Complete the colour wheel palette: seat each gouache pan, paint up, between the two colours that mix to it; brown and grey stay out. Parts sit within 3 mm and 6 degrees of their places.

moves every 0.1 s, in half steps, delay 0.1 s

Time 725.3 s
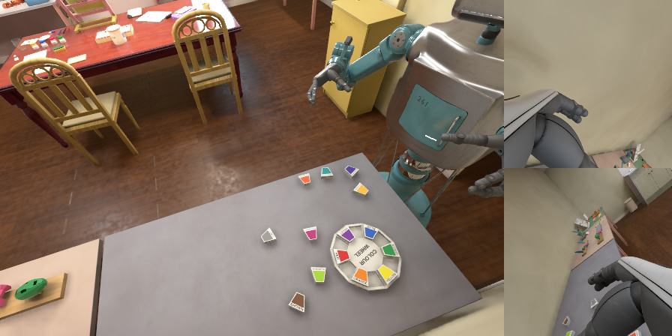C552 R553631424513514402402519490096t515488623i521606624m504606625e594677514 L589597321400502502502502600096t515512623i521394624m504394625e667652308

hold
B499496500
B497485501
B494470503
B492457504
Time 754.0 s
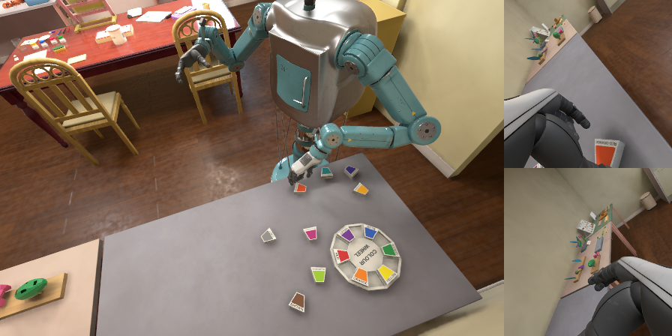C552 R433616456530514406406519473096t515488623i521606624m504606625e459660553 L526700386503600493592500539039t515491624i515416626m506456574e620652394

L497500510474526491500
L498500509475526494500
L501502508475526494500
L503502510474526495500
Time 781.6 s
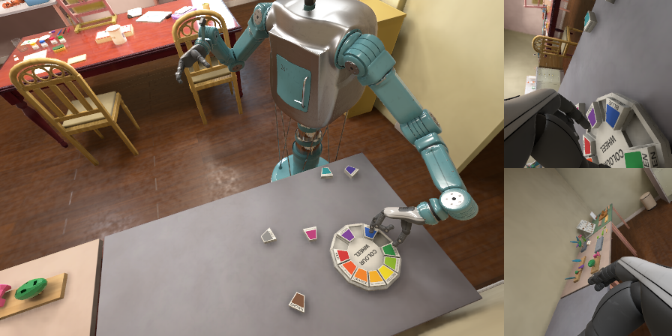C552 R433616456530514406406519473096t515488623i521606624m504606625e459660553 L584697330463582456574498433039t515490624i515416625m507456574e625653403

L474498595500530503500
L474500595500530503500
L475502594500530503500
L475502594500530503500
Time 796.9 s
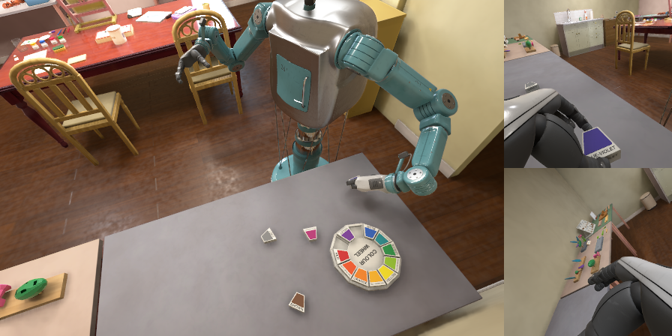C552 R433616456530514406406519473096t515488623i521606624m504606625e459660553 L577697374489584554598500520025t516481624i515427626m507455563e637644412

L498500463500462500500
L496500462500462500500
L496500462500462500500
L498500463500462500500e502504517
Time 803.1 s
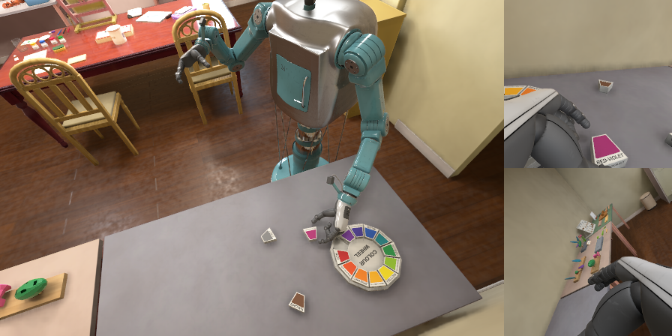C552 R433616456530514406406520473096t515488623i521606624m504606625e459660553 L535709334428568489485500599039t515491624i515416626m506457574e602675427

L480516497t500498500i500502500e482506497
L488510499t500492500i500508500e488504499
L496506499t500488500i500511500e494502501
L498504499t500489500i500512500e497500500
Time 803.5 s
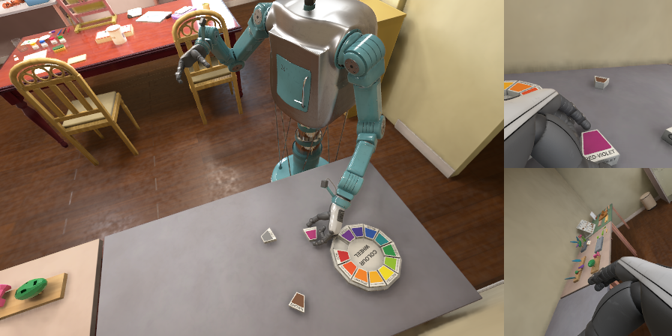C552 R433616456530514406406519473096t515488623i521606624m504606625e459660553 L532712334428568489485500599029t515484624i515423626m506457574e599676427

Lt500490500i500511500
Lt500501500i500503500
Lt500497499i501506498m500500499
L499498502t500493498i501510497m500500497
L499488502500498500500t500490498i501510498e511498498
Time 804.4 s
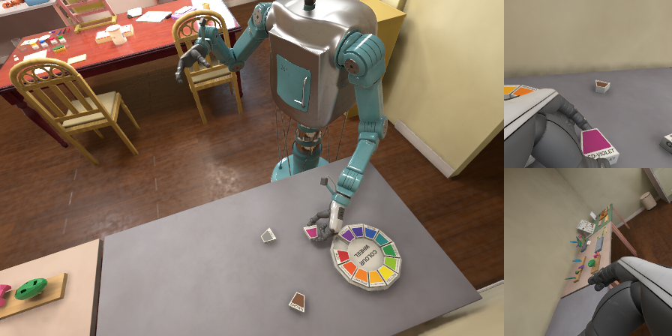C552 R433616456530514406406519473096t515488623i521606624m504606625e459660553 L533705334428568484479500598025t515482624i515427625m506457569e600676428

L523462492500466500500e467510528
L530474490500464500500m500500497e465510524
L534484488500462500500e468508519
L534490488500464500500m500500497e469506514
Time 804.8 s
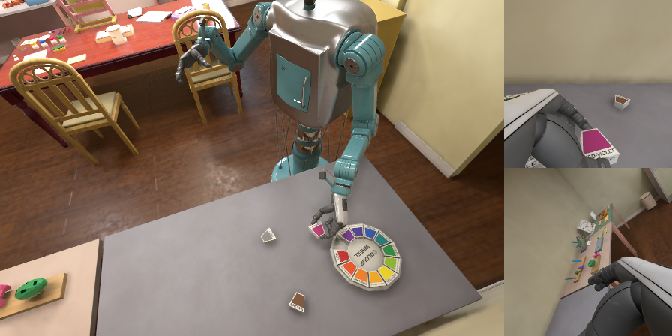C552 R433616456530514406406520473096t515488623i521606624m504606625e459660553 L538698332434568467455500589025t515482624i515427625m506457566e593678433

L532494487500464500500e470506510
L532500487500464500500e471506506
L532504487500464500500m500498499e474504501
L534508488500464500500e475504496
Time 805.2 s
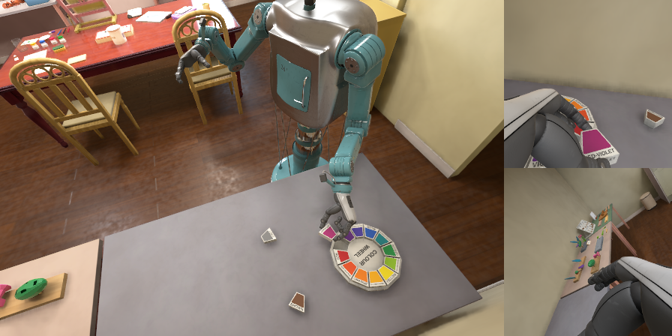C552 R433616456530514406406520473096t515488623i521606624m504606625e459660553 L546697328445567450432500574025t515482624i515427625m506457563e587679435

L532512487500464500500e478504493
L527514488500464500500e476502489
L522518491501464498500e475502486
L516520495500472500500e482502487
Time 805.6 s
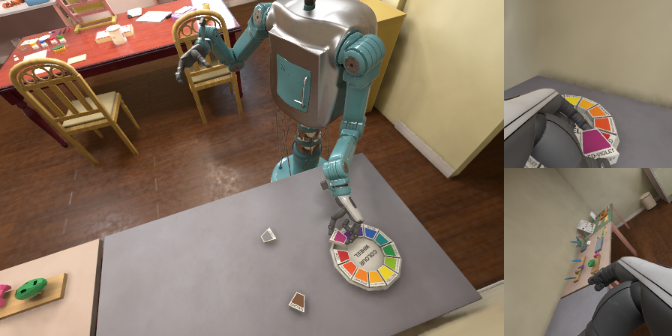C552 R433616456530514406406519473096t515488623i521606624m504606625e459660553 L553700325461567438415500553026t515482624i515427625m506455563e582680433

L511518496500482500500e490502490
L504510498500490500500e495500494
Le497500498
hold
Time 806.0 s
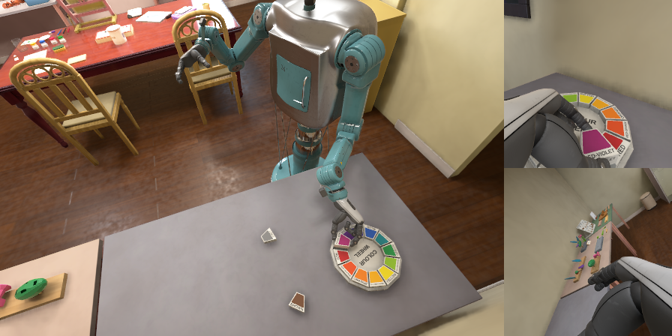C552 R433616456530514406406519473096t515488623i521606624m504606625e459660553 L555703324469567433409500542026t515482624i515427625m506455563e581680431

hold
L500506497502502501500
L501514496503504500500e518498489
L502518497e525496486
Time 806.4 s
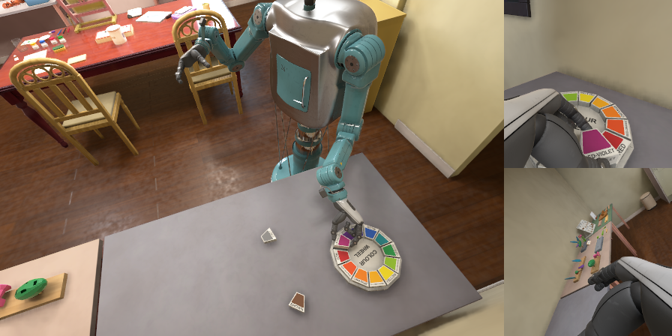C552 R432616456530514406406519473096t515488623i521606624m504606625e459660553 L555704324468568434410499543026t515482624i515427625m506455563e582680430

L503518500e520496490
L500516500e516498492
L499516502e516498492
L499514502e514498491
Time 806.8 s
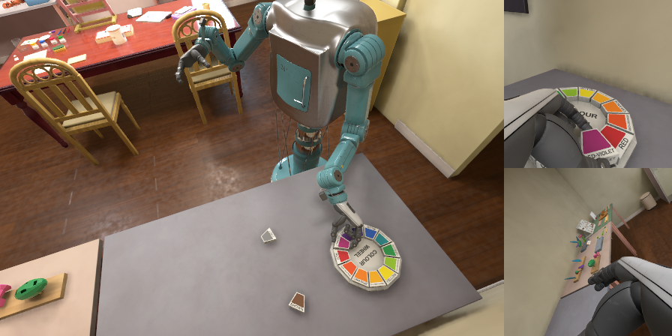C552 R432616456530514406406520473096t515488623i521606624m504606625e459660553 L555708324468568435410499544026t515482624i515427625m506455563e586679428

L500512500t501492499i501508499e513498492
L500508500t500497500i500503500e514498491
L500504500t500501500i500499500e514496491
Lt500501500i500499500
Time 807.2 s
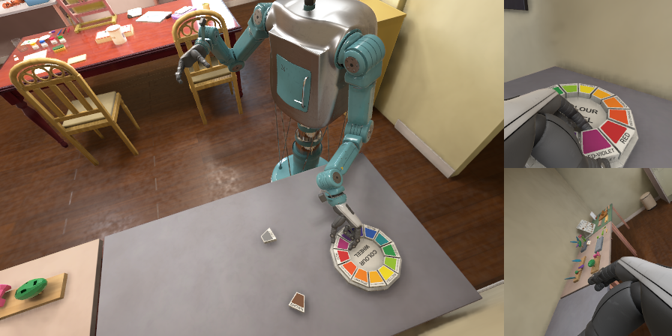C552 R433616456530514406406519473096t515488623i521606624m504606625e459660553 L555710324468568434410499544027t515483624i515427625m506455563e589679426

Lt500502500i500498500
Lt500502500i500497500
Lt500505500i500493500m500501502
Lt500504500i500492500m500501505
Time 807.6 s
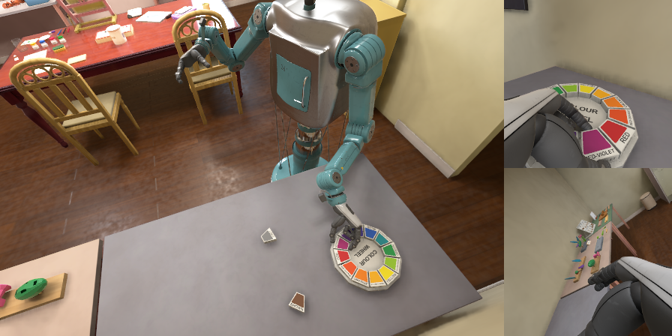C552 R433616456530514406406520473096t515488623i521606624m504606625e459660553 L555710324468568435410499544031t515486624i515423625m506455563e589679426

Lt500502500i500493500m500500506
L501500498i499495500m500500506
L501490498t500503500i499493500m500500506e508498493
L499478502m500501505e516496489
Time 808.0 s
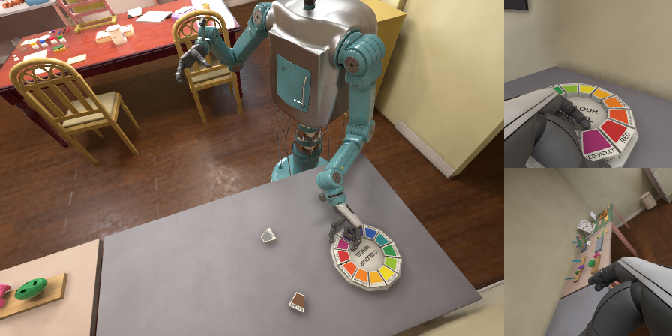C552 R433616456530514406406520473096t515488623i521606624m504606625e459660553 L556709324468568435410499543038t515488624i515415625m506456571e590678426

L496464509t500508500i500494500e522494487
L491458518t501509500i501495500e524494488
L483458532e521496496
L476464545t500503500e518494499
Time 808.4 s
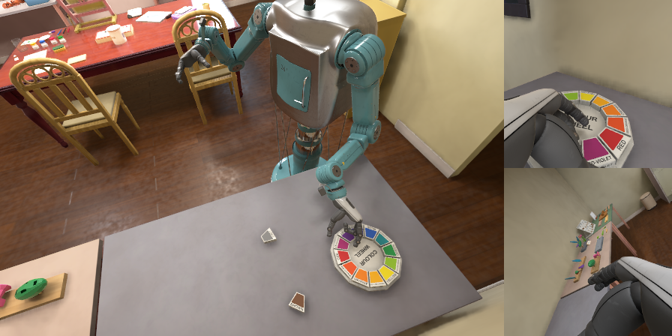C552 R433616456530514406406519473096t515488623i521606624m504606625e459660553 L554701328468568435410499544050t515497624i515408625m506457574e595677424

L472460557e510498510
L469452564e502500511
L470448560e500500503
L474450551e496500495
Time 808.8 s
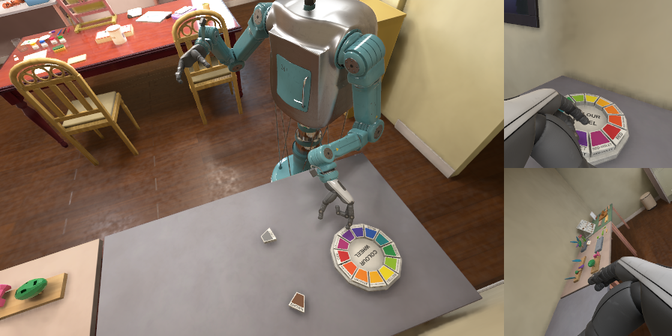C552 R433616456530514406406519473096t515488623i521606624m504606625e459660553 L547691341468568435410499544051t515498624i515408625m506457574e596677425

L482462534e492502497
L490476520
L496488509
hold
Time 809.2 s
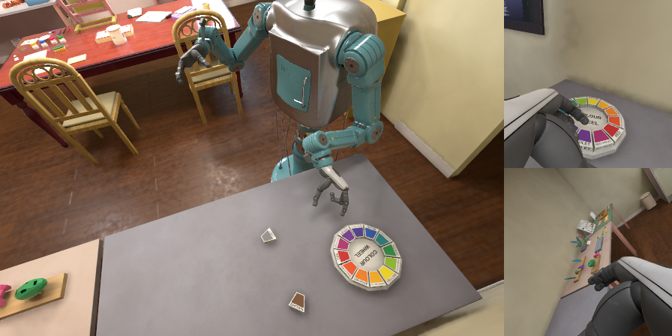C552 R433616456530514406406520473096t515488623i521606624m504606625e459660553 L545685346468568435410499544051t515498624i515408625m506457574e595677425

hold
hold
hold
hold
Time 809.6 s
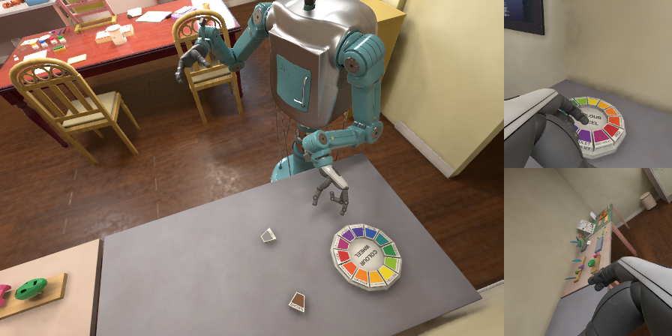C552 R433616456530514406406519473096t515488623i521606624m504606625e459660553 L545685346468568435410499544051t515498624i515408625m506457574e595677425

hold
hold
hold
hold
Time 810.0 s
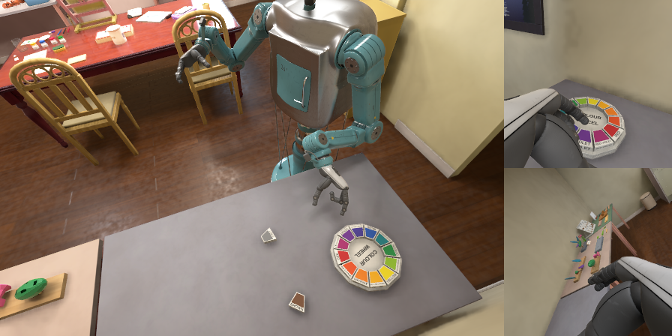C552 R433616456530514406406519473096t515488623i521606624m504606625e459660553 L545685346468568435410499544051t515498624i515408625m506457574e595677425

done
